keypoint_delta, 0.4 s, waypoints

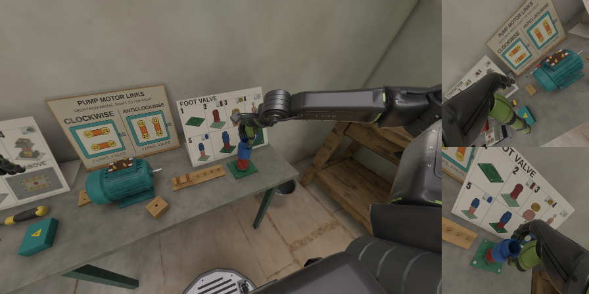R 99 374 443, 1 100 0, -28 0 96, 35, tips 15 22 124, 24 72 125, 6 72 125, -10 40 63, -21 39 58. L -472 279 167, 0 100 0, 31 0 -95, 96, tips 15 12 123, 21 -106 124, 4 -106 125, -13 -107 122, -28 -104 102. Base. Head -18 43. Camera 539, 0 68 74, 100 0 0

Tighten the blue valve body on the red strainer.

R500500501472500515529499483t505543482i498477493m500478491r500500495l500500497 L500500500 B500500500 E501500
